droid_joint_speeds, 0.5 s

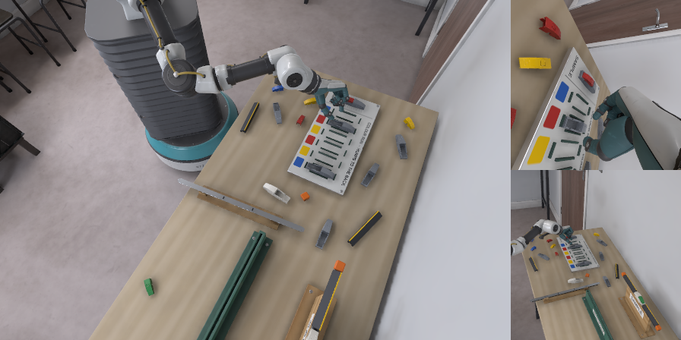R joints 18 61 88 52 -49 -44, 546 -613 72, 32 -55 -77, 86 51 -1, 19, tips 15 23 124, 15 70 125, 6 43 74, -10 40 66, -22 39 59. Torso joints 241. Base. Camera 201 -1132 825, 6 45 -89, 98 -21 -4

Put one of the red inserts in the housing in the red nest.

[0.18, -0.58, 0.17, -1.41, -0.79, 1.05, 0.81, 0.000, 0.000, 0.000, 0.000, 0.000, 0.000, 0.000, 0.000, 0.000, 0.000, 0.000, 0.000, 0.000, 0.000, 0.000, 0.000, 0.000, 0.000, 0.000]
